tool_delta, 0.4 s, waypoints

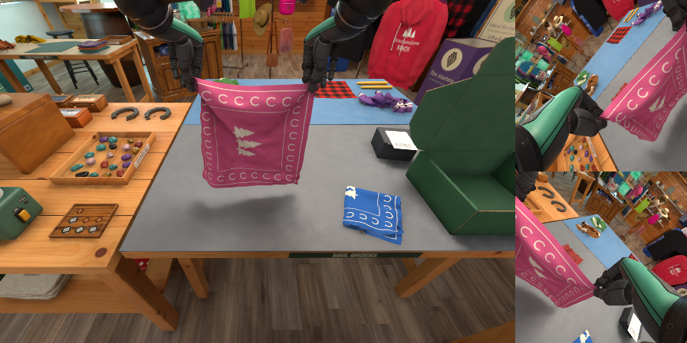R 117 172 469, -1 100 5, -26 -5 96, 0, tips 17 42 125, 23 52 126, 4 46 125, -13 47 122, -28 49 109. L -136 173 469, -5 100 7, -28 6 -96, 0, tips 12 -40 124, 17 -49 125, 3 -46 126, -12 -47 122, -28 -49 109. Base. Head 0 35. Camera 511, 0 67 74, 100 0 0

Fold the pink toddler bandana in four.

R489518517505500500500t501522491i497486494m500495498r500500500l500501500 L490483523495490503500t506479491i502513495m501505497l500500500 B500500500
